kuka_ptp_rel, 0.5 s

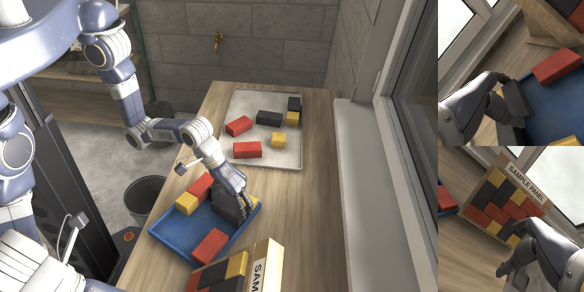R joints 91 18 -47 129 38 -105 -19, 340 -357 175, 0 0 -100, 100 0 0, 96, tips 15 -12 123, 21 106 124, 4 106 125, -13 107 122, -28 104 102. L joints -8 11 -19 103 2 -76 4, 451 24 60, -1 0 -100, -92 40 1, 94, tips 15 7 124, 24 -102 125, 7 -102 125, -10 -42 56, -22 -42 51. Torso joints 562. Base. Camera 572 -522 775, -19 73 -66, 98 21 -4

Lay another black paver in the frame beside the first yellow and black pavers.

R: PTP_REL {A1 -0.15, A2 0.10, A3 -0.06, A4 -0.09, A5 -0.08, A6 0.07, A7 0.15}
L: PTP_REL {A1 0.39, A2 -0.39, A3 0.30, A4 -2.31, A5 0.31, A6 2.64, A7 -0.78}
L: GRIP(78.3)
